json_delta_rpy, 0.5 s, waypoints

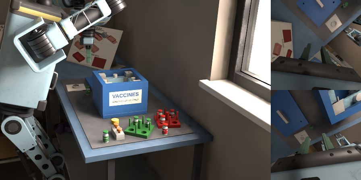R 285 63 223, 0 0 -100, -26 -97 0, 42. L 295 372 318, 0 0 -100, -85 -52 0, 34. Base. Camera -44 -1634 715, 31 88 -36, 95 -32 3

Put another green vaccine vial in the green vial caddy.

{"right": {"position": {"x": -0.3, "y": -0.7, "z": 0.2}, "rotation": {"roll": 0.1, "pitch": 0.0, "yaw": 0.0}}, "left": {"position": {"x": -0.3, "y": -0.7, "z": 0.3}, "rotation": {"roll": 0.1, "pitch": 0.1, "yaw": 0.0}}, "base": {"forward": -1.8, "left": 24.0, "turn_left": 1.9}}
